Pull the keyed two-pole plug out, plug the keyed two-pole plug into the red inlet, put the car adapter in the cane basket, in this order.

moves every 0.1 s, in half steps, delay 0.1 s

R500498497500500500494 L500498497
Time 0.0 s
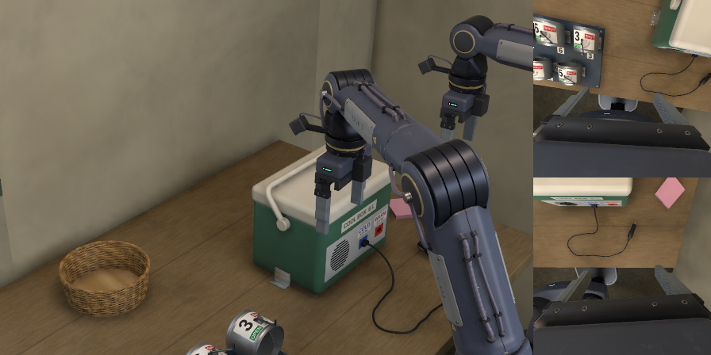C529 R599686616500600500555500584110e661626568 L538689554501600500554499584110e563629479

R495508497503500503500
R486522496508500509483
R474540493511502517500
R462554492516504523489
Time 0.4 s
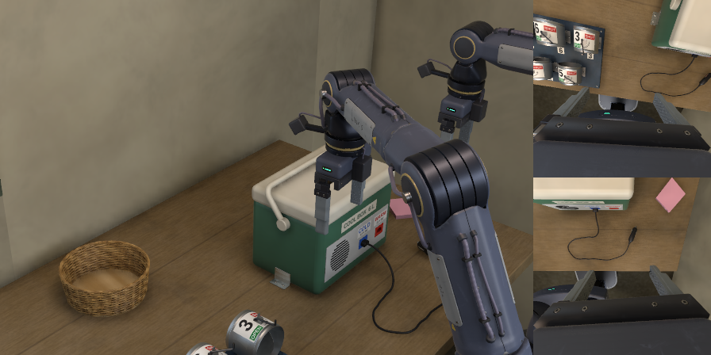C529 R596691616494600504555500583093e663627567 L538689554501600500555500584110e563629479

R455566493520504528500
R452570492521504529488
R452570492523504531500
R450572492523504531488
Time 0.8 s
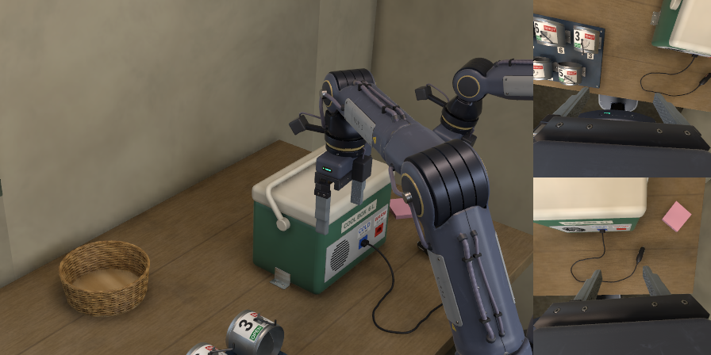C529 R586705614475595519558499582070e666627565 L538689554501600500555500584110e563629479

R451572491523504531500
R451570494524504529488
R461556493520504525500
R470540491514502520500
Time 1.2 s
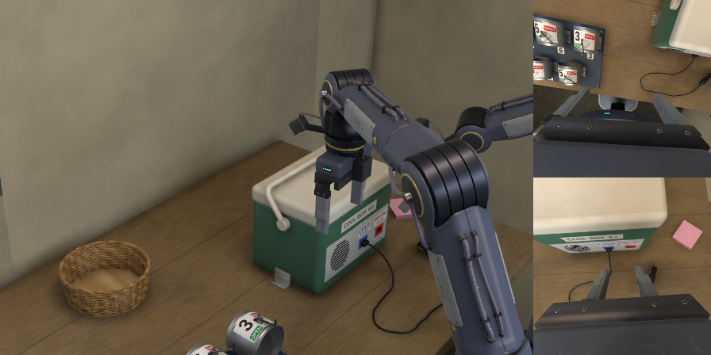C529 R577719613458584534560498580045e661626568 L538689554501600500555500584110e563629479

R481526495510500515500
R485522497507500512500
R485522497509502511500
R485522494508502509492
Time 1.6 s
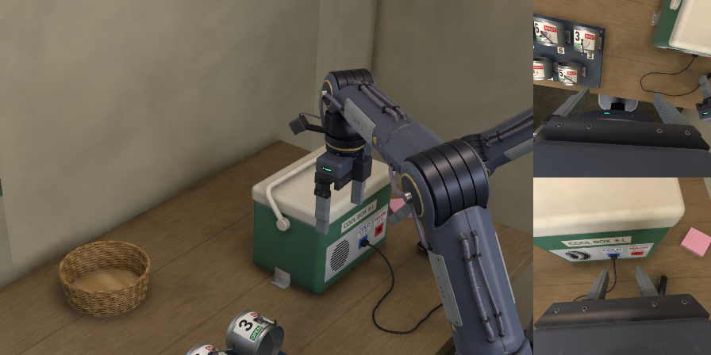C529 R573725613451578539561499579045e656626570 L538689554501600500555500584110e563629479

R485522494508502509500
R486520496508502509500
R486520496508502509500
R486520496506500511497
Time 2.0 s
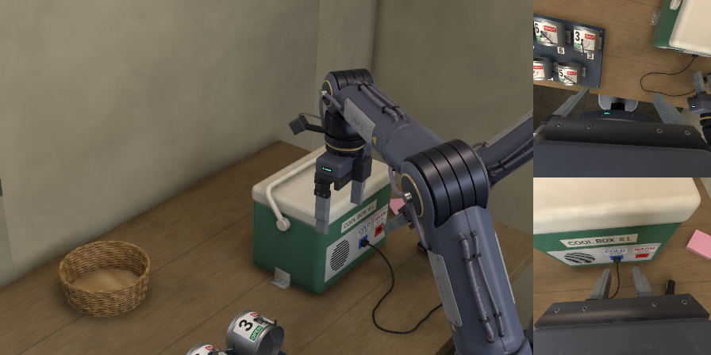C529 R570730612447573543562499578037e649627573 L538689554501600500555500584110e563629479

R485518497506500511500
R485518494506500511500
R488512495505500509500
hold
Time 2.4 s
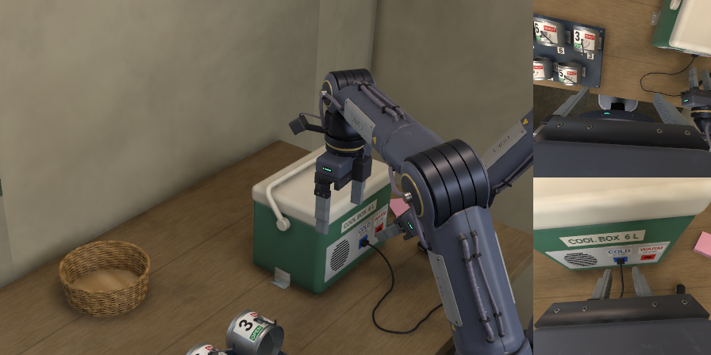C529 R567734611442567546562500579034e644629578 L538689554501600500555500584110e563629479

hold
R500496497
hold
hold
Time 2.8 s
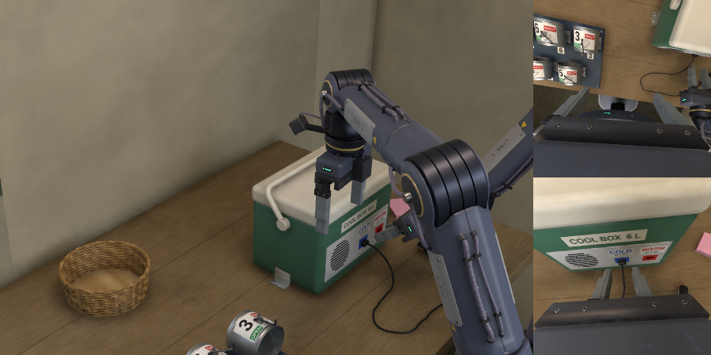C529 R567734611442567546562500579034e644629578 L538689554501600500555500584110e563629479

hold
hold
hold
R502498496
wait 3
R494514505
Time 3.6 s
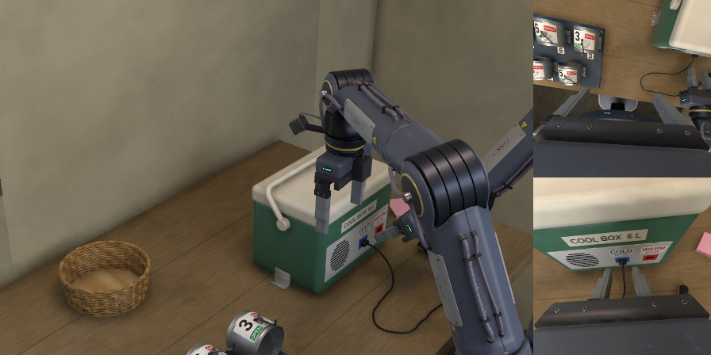C529 R567734611442567546562500579034e644629578 L538689554501600500555500584110e563629479

R488530510
R482542512
R482542512e460532549
R483534511e471530544
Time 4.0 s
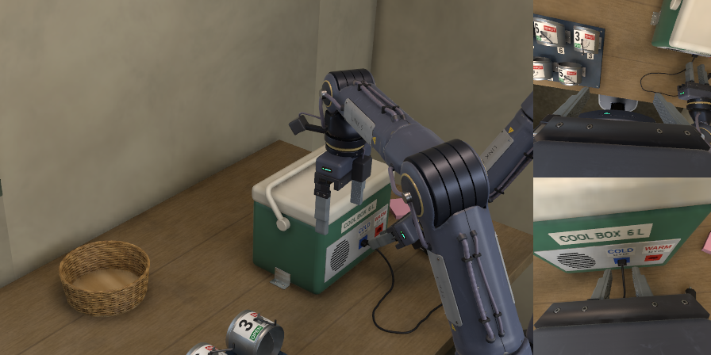C529 R563741614442567546562500579034e636634586 L538689554501600500555500584110e563629479

R488522510e483524532
R486512509e488516520
R488508507e491514518
R491502505
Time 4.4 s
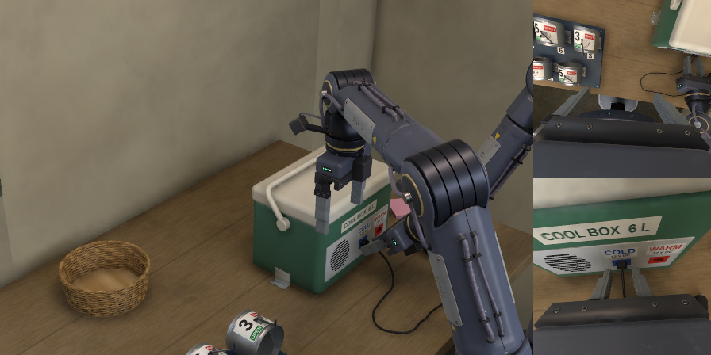C529 R560745616442567546562500578034e633638591 L538689554501600500555500584110e563629479

hold
hold
R500498497500500500466
hold
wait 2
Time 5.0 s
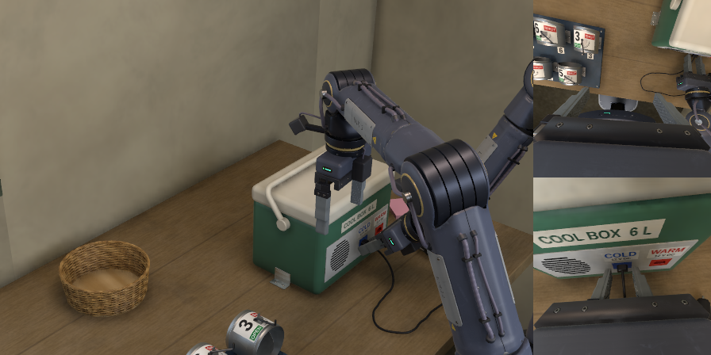C529 R560745616442567546562500578034e633638592 L538689554501600500555500584110e563629479

hold
hold
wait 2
R506498492
R511496488
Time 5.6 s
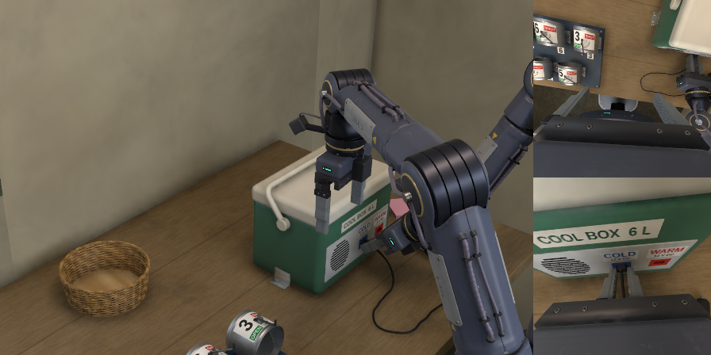C529 R560745617442567546562500578017e633638592 L538689554501600500555500584110e563629479

R517496483e517500504
R522496479e518502506
R522496479
R517496483
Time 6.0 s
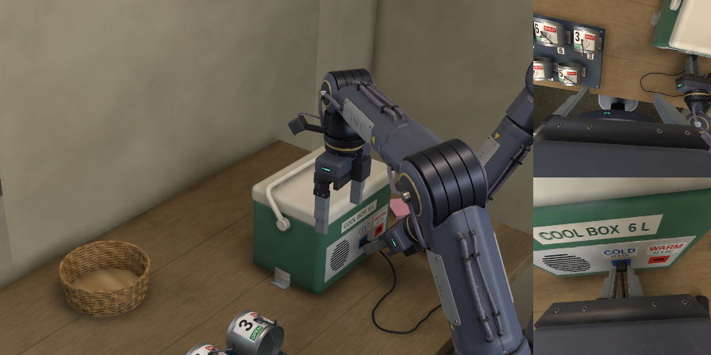C529 R562745614442567546562500578017e636638592 L538689554501600500555500584110e563629479

hold
hold
R502500499
hold
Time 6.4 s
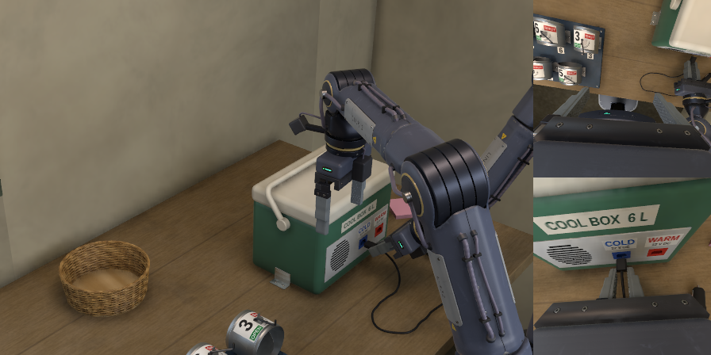C529 R564745613442567546562500578017e637638592 L538689554501600500555500584110e563629479

R503498500
R512498511e514504507
R522500523e531508513
R532500536e548510518
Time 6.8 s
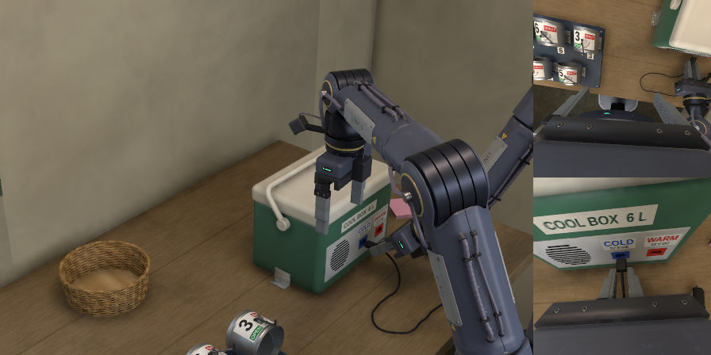C529 R565745615442567546562500578017e640638593 L538689553501600500555500584110e563629479

R538500544e554512515
R537498542e550510513
R528498534e541510513
R512498524e526510512
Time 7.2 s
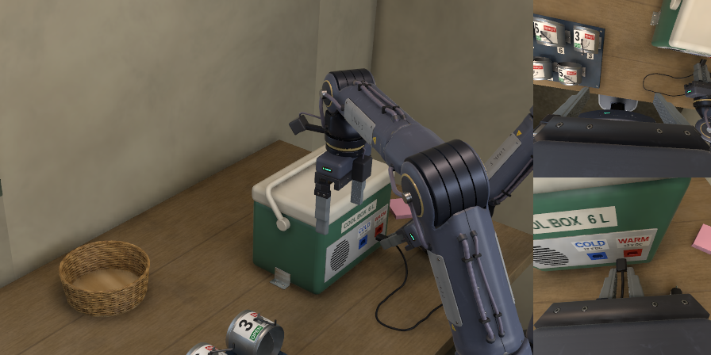C529 R572745623442567546562500578017e650640596 L538688554501600500555500584110e563629479

R500498516e510510510
R493498511e502508509 L500500497
R492498506e500508510
R491498505e500508510
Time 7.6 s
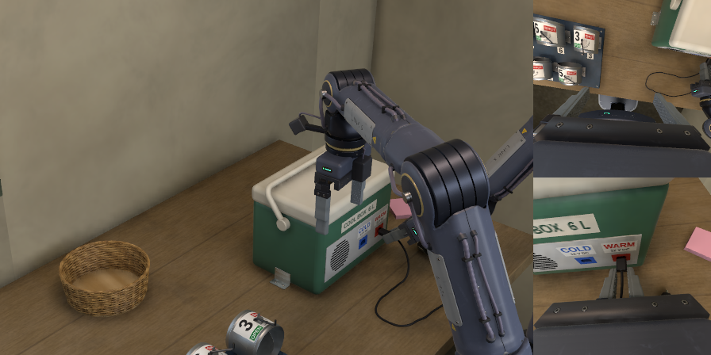C529 R572745627442567546562500578017e652642598 L538689554501600500555500584110e563629479

R491498505e499508508
hold
hold
hold
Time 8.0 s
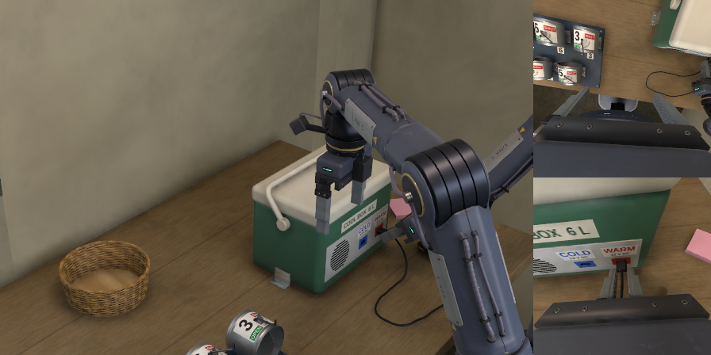C529 R571745628442567546562500578017e652643599 L538689554501600500555500584110e563629479

R491498505
R486498509
R485498510e499512514
R485498510e503514516
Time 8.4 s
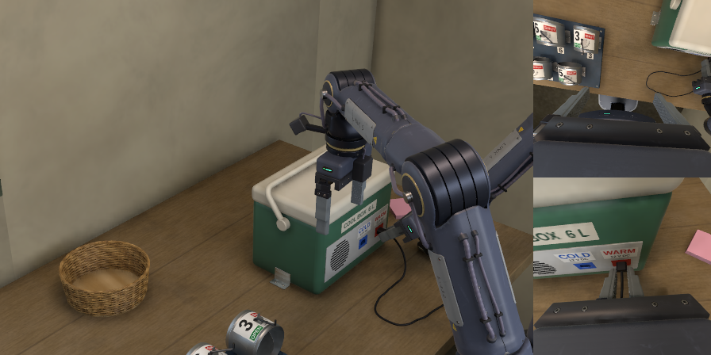C529 R570745628442568546562500578017e651643600 L538689553501600500555500584110e563629479

R485498510e501514514
Re502512512
R496498501
R503498495
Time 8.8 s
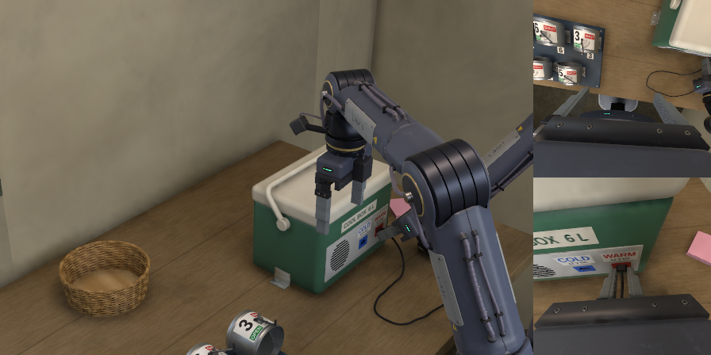C529 R570745629442568546562500578017e653645601 L538689554501600500555500584110e563629479

R505498493
hold
hold
R503498495500500500519
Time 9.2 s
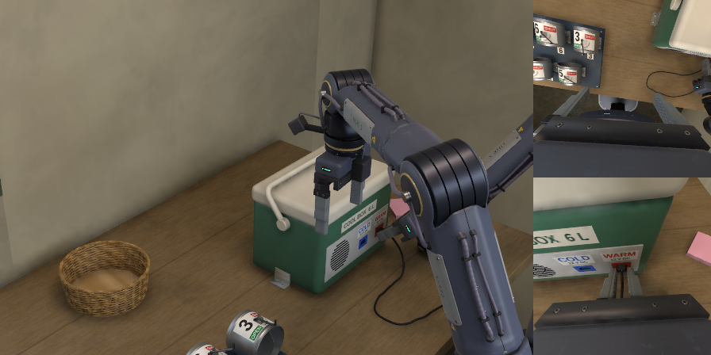C529 R570745629442567546562500578017e653645601 L538689554501600500554500584110e563629479

hold
hold
hold
hold
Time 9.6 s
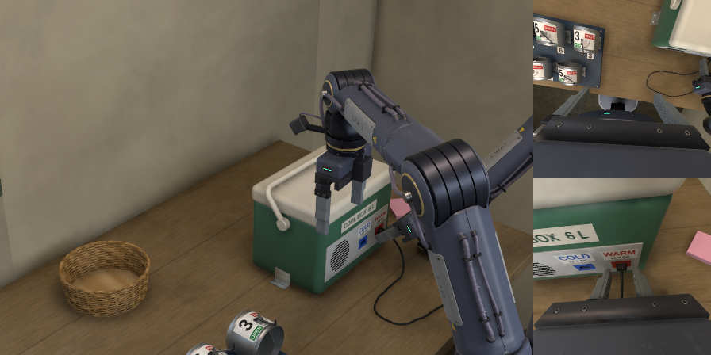C529 R570745629442567546562500578036e653645601 L538689554501600500555500584110e563629479

hold
R506492492e513500497
R519478482e527488483
R539470478500504500503e532472463
R558470479499512498500e529462447
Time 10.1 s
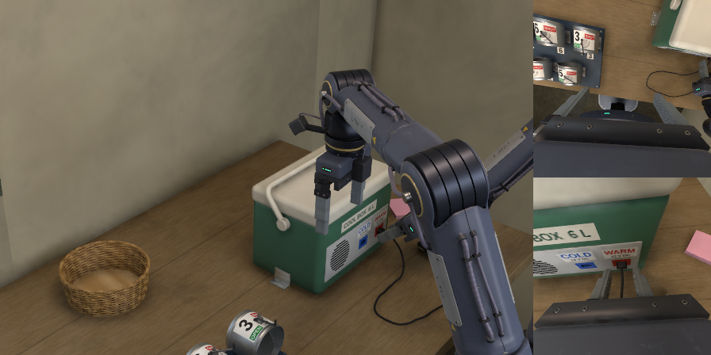C529 R573743627442567546562500578036e658642597 L538689554501600500555500584110e563629479

R572484487497522497509e524466447
R581502498497530497500e515478462
R578514506497532497503
R570514507497530497500
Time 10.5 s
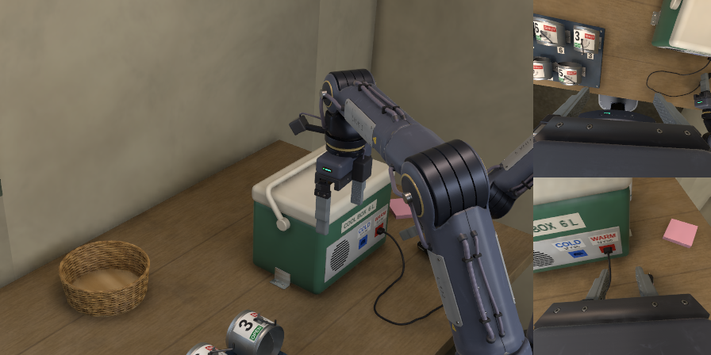C529 R588741625451569554574500567048e662637589 L538689554501600500555500584110e563629479

R556510506497524497500
R541508503499518498500
R525506503499512498500
R510502500
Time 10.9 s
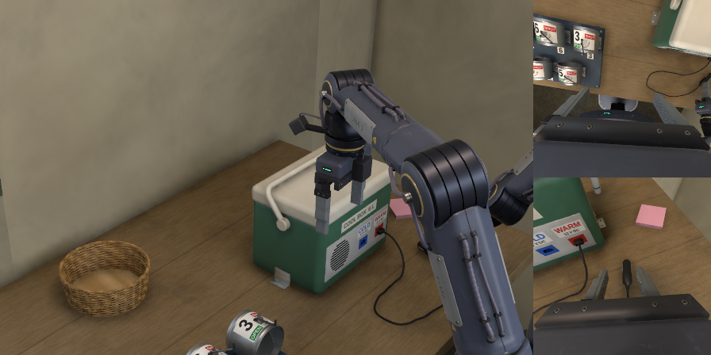C529 R598743627461570560584500554048e663636588 L538689554501600500555500584110e563629479

R503498497500502500503
R500498497500500500500
R500498497
hold
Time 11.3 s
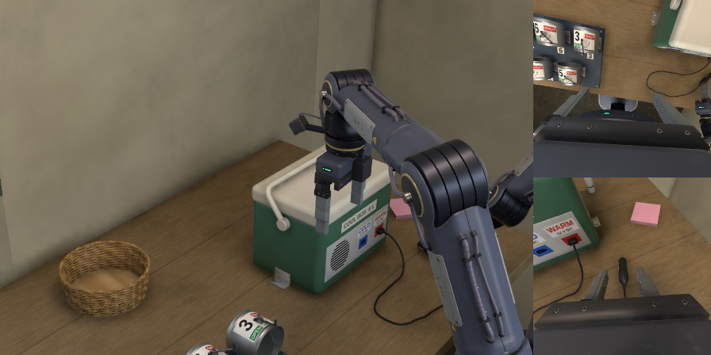C529 R599744627462571560585500553048e663636587 L538689554501600500555500584110e563629479

hold
hold
hold
R495518507
R490538513500498500500
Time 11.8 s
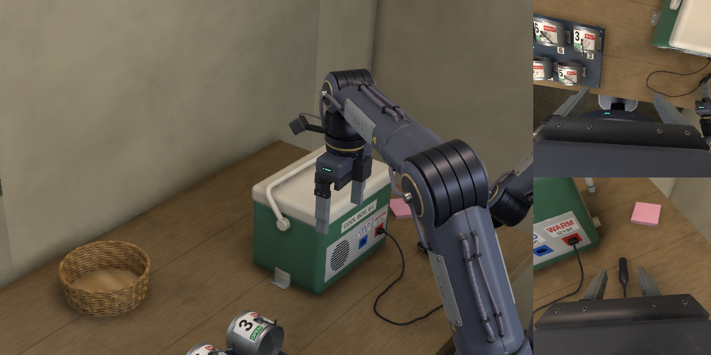C529 R599744627462571560585500553051e663637589 L538689554501600500555500584110e563629479

R490546516
R493540514
R497534505
R497526500
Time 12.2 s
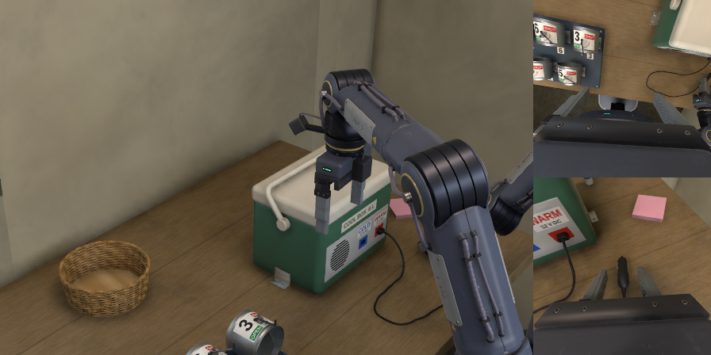C529 R597753630462571559584500554051e662647602 L538689554501600500555500584110e563629479

R500516497
hold
hold
R500498497500498500460
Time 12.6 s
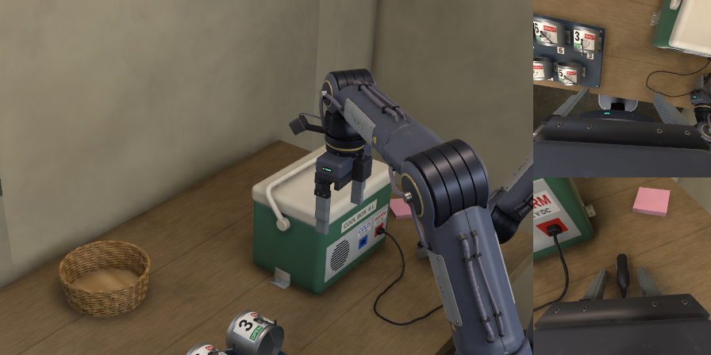C529 R596756630462571559584500554051e662650604 L538689554501600500555500584110e563629479

R500498497500498500460
R502498499500500500460
hold
hold
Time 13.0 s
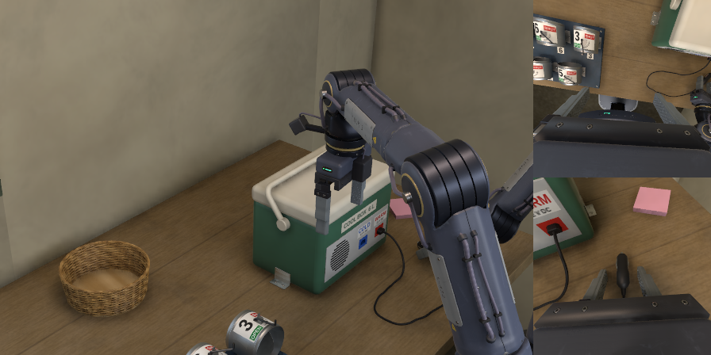C529 R597756630462571559584500554041e662650604 L538689554501600500555500584110e563629479

R500498497501500502460
hold
hold
hold
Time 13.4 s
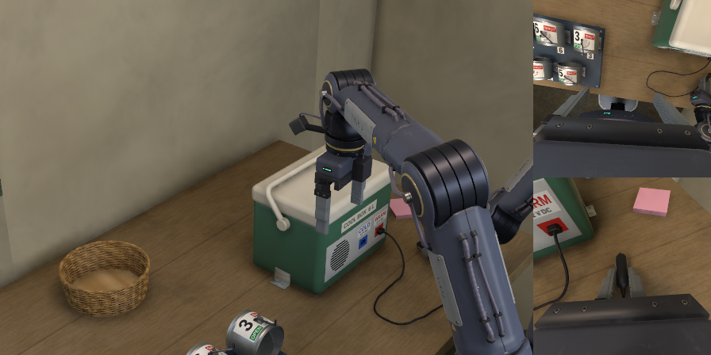C529 R596756630461571559584501554020e663650604 L538689554501600500555500584110e563629479

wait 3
R502494499 L500496497
R502484499e496486501 L500486497e500486500
R500470497e497472503 L502470496e500470500
R499456498e497458503 L502456496e500458500
R500446497e499448493 L500446497e500456500
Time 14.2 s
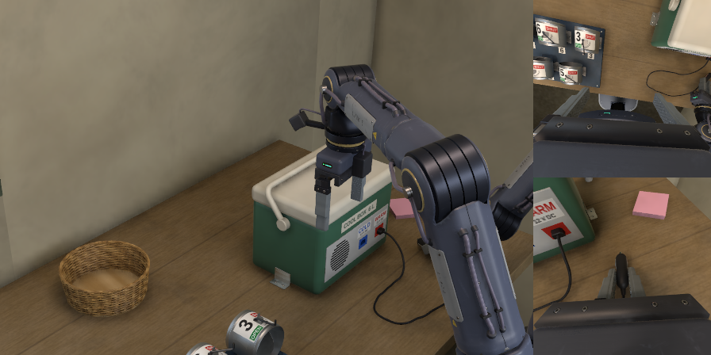C529 R596752630461571559584501554020e662644604 L538685554501600500555500584110e563624479

R500442497e500444490 L500444497e500456503
R500448497e499450496 L500448497e500456503
R502454499e498458501 L502456499e500456500
R502454499e498458501 L502456499e500456500
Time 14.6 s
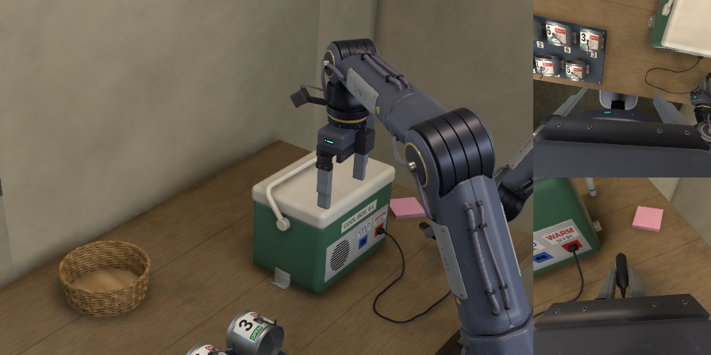C529 R596741630461571559584501554020e662634602 L538674554501600500555500584110e563615479

R500452497e499454498 L500452497e500456500
R500456497e498458501 L499454496e500458500
R500458497e500462503 L500458497e500458500
R500456497e500460503 L500458497e500456500
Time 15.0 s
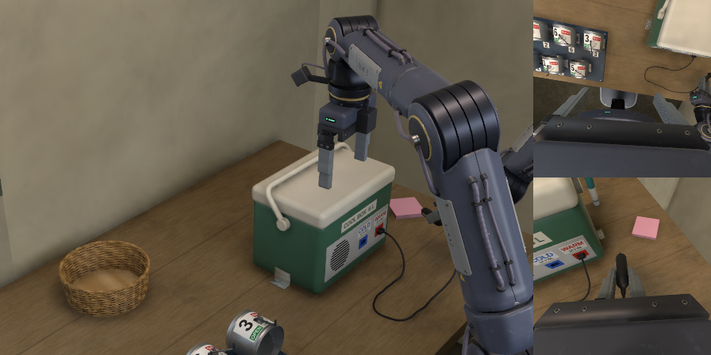C529 R597732630461571559584501554020e662625602 L538665554501600500555500584110e563606479

R500456497e499460506 L502458496e500456500
R500466497e499470514 L502468496e497456500
R502480499e500484513 L500480497e497472500
Re499496506 L500494497
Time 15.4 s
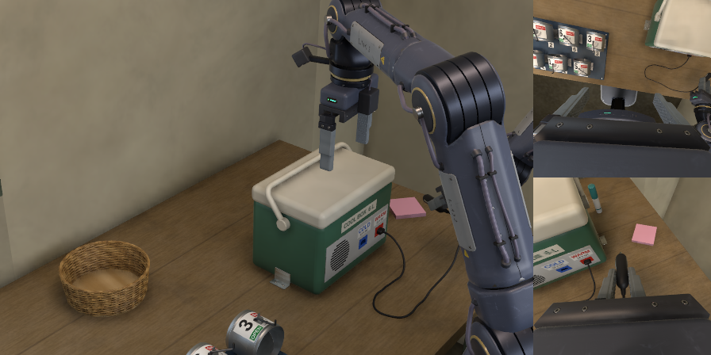C529 R596725630461571559584501554020e662618604 L538657554501600500555499584110e563597479

hold
hold
hold
R498496494499500498500
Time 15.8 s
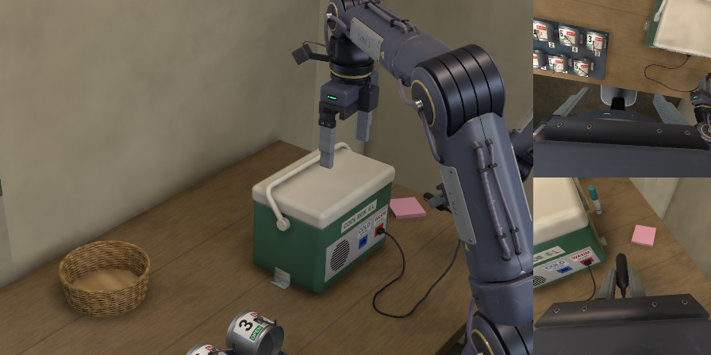C529 R597725630461571559584501554020e662618604 L538657554501600500555500584110e563597479

R491492479496496495500
R481486458492490491500
R471480433487484485500
R463474414484478480500
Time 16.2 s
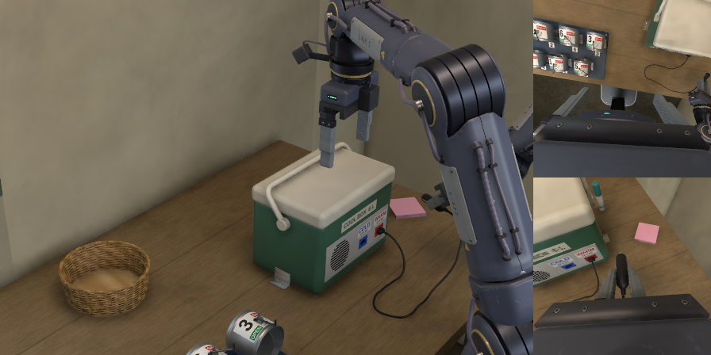C529 R594723625462575555581499558020e658613600 L538657554501600500555500584110e563597479

R460472404481476480500
R459470402479476478500
R456470399479476478500
R455470397478476479500
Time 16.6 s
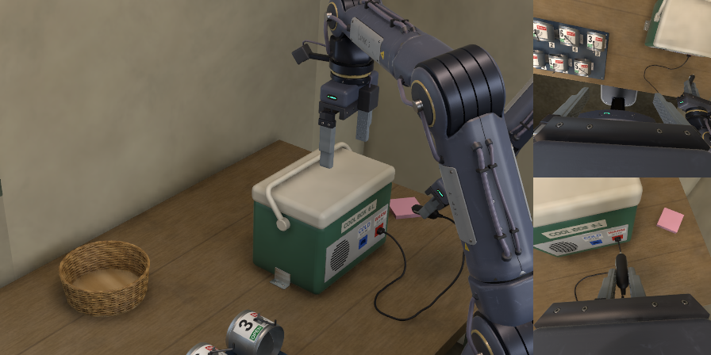C529 R586718606467586538570496571020e651604589 L538657554501600500555500584110e563597479

R459470399478476479500
R460470404479476478500e479506509
R464474408481476480500
R469478422483480483500
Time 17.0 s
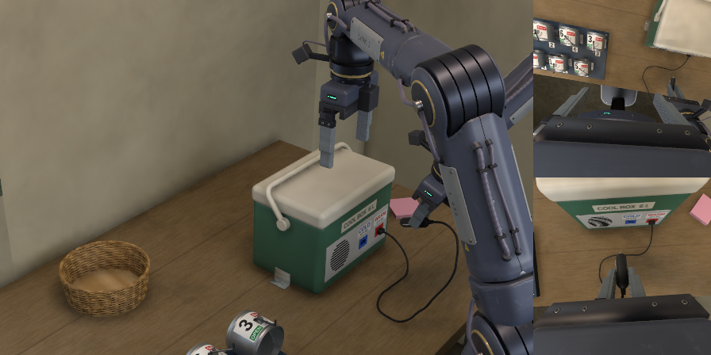C529 R577712586475595520557497582020e647604589 L538657554501600500555500584110e563598479

R477484444487486487500
R485488460491492492500
R494494479495496497500
R499496493499498498500
